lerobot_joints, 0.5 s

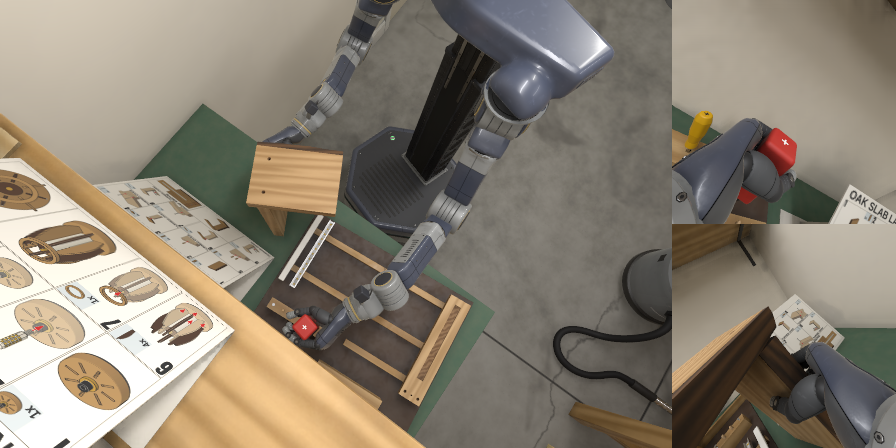R joints 41 13 -73 109 -24 -44 112, 549 -21 1067, 62 72 -32, 77 -64 4, 22, tips 16 25 125, 22 62 125, 4 62 126, -13 61 122, -27 60 109. L joints 30 37 -14 75 47 -40 44, 712 307 1112, 67 -69 -25, -72 -70 0, 10, tips 15 -28 122, 20 -59 123, 5 -48 123, -12 -53 121, -27 -70 109. Torso joints 655. Base. Camera 632 376 2103, -14 -20 -97, -82 57 0
{"right_j1.pos": 41.4, "right_j2.pos": 13.4, "right_j3.pos": -73.3, "right_j4.pos": 109.4, "right_j5.pos": -23.5, "right_j6.pos": -44.0, "right_j7.pos": 111.8, "right_grip.pos": 23, "right_thumb_x.pos": 15.5, "right_thumb_y.pos": 24.9, "right_thumb_z.pos": 124.7, "right_index_x.pos": 22.4, "right_index_y.pos": 61.8, "right_index_z.pos": 125.4, "right_middle_x.pos": 4.3, "right_middle_y.pos": 62.0, "right_middle_z.pos": 125.8, "right_ring_x.pos": -13.0, "right_ring_y.pos": 61.1, "right_ring_z.pos": 122.3, "right_little_x.pos": -27.3, "right_little_y.pos": 59.6, "right_little_z.pos": 108.9, "left_j1.pos": 30.5, "left_j2.pos": 37.4, "left_j3.pos": -13.6, "left_j4.pos": 74.6, "left_j5.pos": 47.4, "left_j6.pos": -40.2, "left_j7.pos": 44.3, "left_grip.pos": 11, "left_thumb_x.pos": 15.2, "left_thumb_y.pos": -27.9, "left_thumb_z.pos": 122.1, "left_index_x.pos": 20.4, "left_index_y.pos": -58.5, "left_index_z.pos": 123.1, "left_middle_x.pos": 4.5, "left_middle_y.pos": -47.9, "left_middle_z.pos": 122.8, "left_ring_x.pos": -12.4, "left_ring_y.pos": -52.6, "left_ring_z.pos": 120.6, "left_little_x.pos": -27.3, "left_little_y.pos": -69.8, "left_little_z.pos": 108.5, "t1.pos": 655.4, "forward.pos": 0.0, "left.pos": 0.0, "turn_left.pos": 0.0}

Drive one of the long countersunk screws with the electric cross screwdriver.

{"right_j1.pos": 41.4, "right_j2.pos": 13.5, "right_j3.pos": -73.2, "right_j4.pos": 109.7, "right_j5.pos": -23.1, "right_j6.pos": -44.5, "right_j7.pos": 111.9, "right_grip.pos": 7, "right_thumb_x.pos": 22.4, "right_thumb_y.pos": 64.8, "right_thumb_z.pos": 107.7, "right_index_x.pos": 20.4, "right_index_y.pos": 42.6, "right_index_z.pos": 118.1, "right_middle_x.pos": 4.4, "right_middle_y.pos": 54.9, "right_middle_z.pos": 123.3, "right_ring_x.pos": -12.6, "right_ring_y.pos": 56.6, "right_ring_z.pos": 121.0, "right_little_x.pos": -27.3, "right_little_y.pos": 56.1, "right_little_z.pos": 108.1, "left_j1.pos": 30.5, "left_j2.pos": 36.7, "left_j3.pos": -13.7, "left_j4.pos": 74.1, "left_j5.pos": 48.1, "left_j6.pos": -39.5, "left_j7.pos": 43.1, "left_grip.pos": 0, "left_thumb_x.pos": 16.2, "left_thumb_y.pos": -49.9, "left_thumb_z.pos": 116.1, "left_index_x.pos": 20.2, "left_index_y.pos": -49.8, "left_index_z.pos": 120.8, "left_middle_x.pos": 4.5, "left_middle_y.pos": -46.9, "left_middle_z.pos": 122.5, "left_ring_x.pos": -11.6, "left_ring_y.pos": -49.2, "left_ring_z.pos": 119.3, "left_little_x.pos": -25.3, "left_little_y.pos": -66.7, "left_little_z.pos": 108.5, "t1.pos": 655.7, "forward.pos": 0.1, "left.pos": 0.0, "turn_left.pos": 0.0}
